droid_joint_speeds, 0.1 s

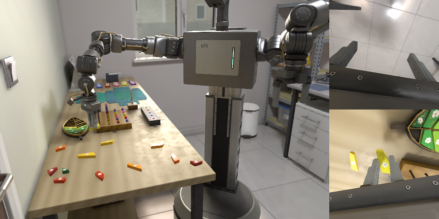R joints 106 56 -124 89 -69 9 -35, 511 -490 72, -1 0 -100, -38 -93 0, 22. L joints 140 49 -129 136 -69 22 -149, 384 330 237, 0 0 -100, -66 75 0, 110. Torso joints 705. Base. Camera 1340 286 515, -85 -41 -33, -42 91 -3

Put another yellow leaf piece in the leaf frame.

[0.07, 0.37, -0.16, -0.42, 0.00, 0.10, -1.00, 0.99, 0.00, 0.00, 0.00, 0.00, 0.00, 0.00, 0.00, 0.00, 0.000, 0.000, 0.000, 0.00]
